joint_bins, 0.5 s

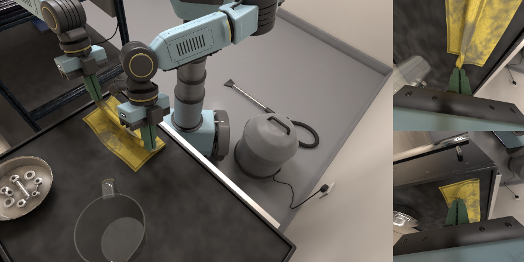R joints 71 76 -76 128 -106 70 -172, 399 -294 209, 33 16 -93, -69 71 -12, 2. L joints 92 -19 -104 47 -104 75 -64, 553 -133 211, 43 8 -90, -66 71 -25, 2. Torso joints 360. Camera 845 -71 735, -54 9 -84, 2 100 9

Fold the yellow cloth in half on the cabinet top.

187 124 42 110 115 95 128 10 107 116 130 98 105 103 121 11 126
